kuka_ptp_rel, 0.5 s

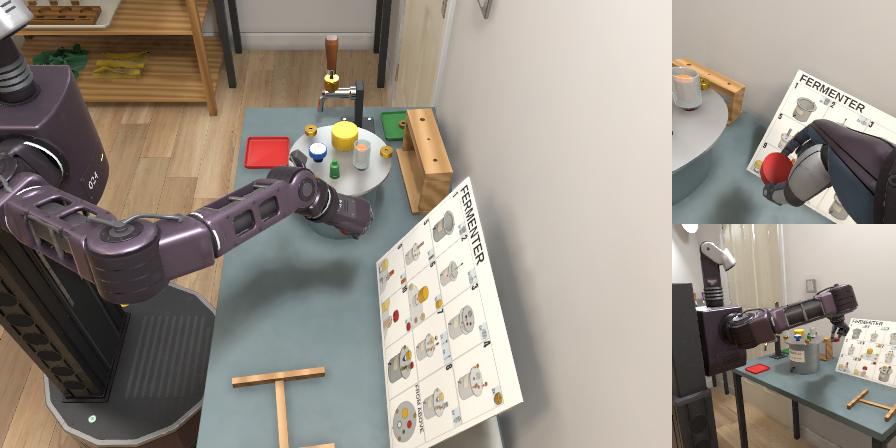R joints 110 41 -116 94 -101 43 -112, 598 -106 952, 0 31 -95, 100 0 0, 23, tips 13 14 105, 13 62 105, 5 38 53, -8 35 47, -18 35 43. Torso joints 584. Base. Camera 557 -760 1722, 1 65 -76, 100 -1 1

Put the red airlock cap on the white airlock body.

PTP_REL {A1 1.79, A2 -16.50, A3 5.83, A4 -11.90, A5 5.69, A6 7.28, A7 2.54}
GRIP(8.0)
